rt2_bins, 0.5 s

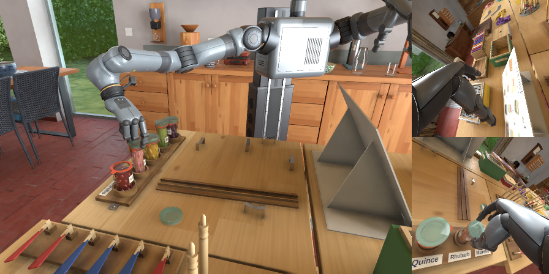R 412 -705 128, -1 0 -100, 86 50 -1, 26, tips 16 16 124, 26 73 125, 6 45 64, -14 43 56. L 588 -44 384, 0 0 -100, -100 0 0, 96, tips 17 13 122, 29 -106 123, 6 -107 125, -18 -107 121. Base. Camera 1136 -673 458, -88 22 -41, 25 97 0

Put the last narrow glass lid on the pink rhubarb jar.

0 135 131 144 128 127 120 167 127 119 128 129 137 129 128 128 129 128 128 129 128 128 128 128 128 128 0 128 128 128 128 128 128 128 128 128 128 128 128 128 128 128
